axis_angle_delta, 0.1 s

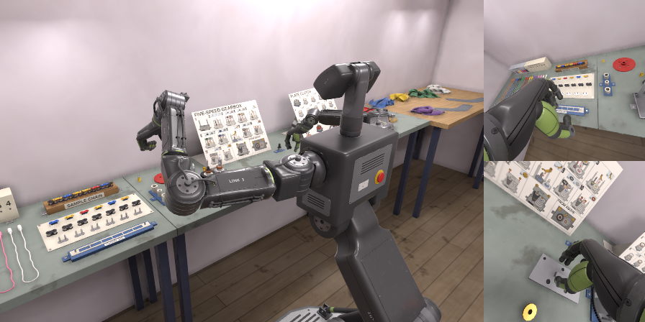R 584 -375 80, 1 4 -100, 100 -7 0, 32, tips 15 24 124, 24 70 126, 6 70 126, -10 41 66, -21 39 60. L 458 433 321, 9 -15 -98, -86 -50 0, 23, tips 17 -20 107, 16 -73 108, 6 -44 74, -10 -40 66, -22 -39 60. Base. Camera -528 873 769, 70 -57 -42, -63 -77 -1

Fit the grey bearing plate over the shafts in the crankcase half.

right position: 0.3 -2.7 -1.3; rotation: -0.97 -0.03 0.23 2.2; gripper: 3.2; thumb: 0.0 0.0 0.0; index: 0.0 -0.1 0.0; middle: 0.0 0.0 0.0; ring: 0.0 0.0 0.0; little: 0.0 0.0 0.0
left position: 0.0 0.0 0.0; gripper: 2.3; thumb: 0.0 0.0 0.0; index: 0.0 0.0 0.0; middle: 0.0 0.0 0.0; little: 0.1 0.0 0.0
base: 0.0 0.0 0.0
